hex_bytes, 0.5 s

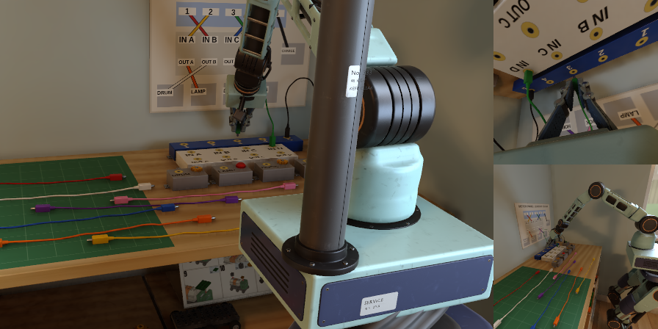R 2 419 1487, -8 74 67, -99 0 -12, 12. Base. Camera 501, 2 34 94, 100 -6 0

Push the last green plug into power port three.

86780086E800800800FF9800800800
